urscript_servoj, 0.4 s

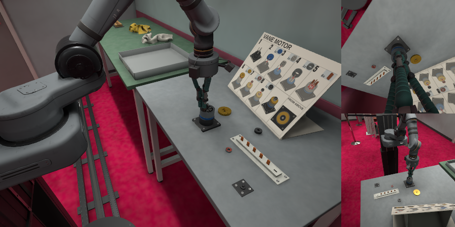R joints -27 29 37 106 -12 40 170, 579 53 96, 3 -2 -100, 1 100 -2, 4. Torso joints 833. Base. Camera 209 -477 535, 32 73 -60, 90 -43 -5
servoj([-0.4688, 0.5022, 0.6487, 1.8559, -0.2135, 0.6985, 2.9681])
rq_move(247)
set_torso([0.833])
set_base([0.000, 0.000, 0.0000])

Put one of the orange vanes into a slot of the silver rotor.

servoj([-0.4694, 0.5024, 0.6478, 1.8564, -0.2139, 0.6987, 2.9684])
rq_move(223)
